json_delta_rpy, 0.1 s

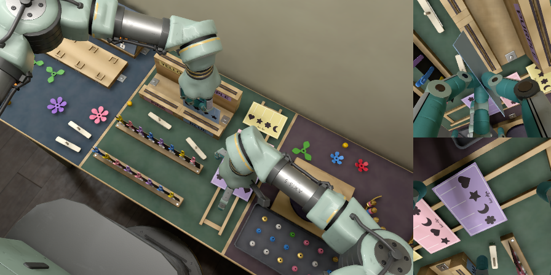R 445 -122 68, -1 0 -100, -55 84 1, 135, tips 0 -76 147, 65 37 147, -66 38 146. L 556 47 146, 0 -4 -100, 100 0 0, 0, tips 0 7 147, 6 -5 146, -6 -5 146. Base. Camera 224 -139 897, 32 16 -93, 51 -86 3

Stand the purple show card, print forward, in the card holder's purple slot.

{"right": {"grip": 0.96}, "left": {"position": {"x": -0.1, "y": -0.1, "z": -2.7}}}
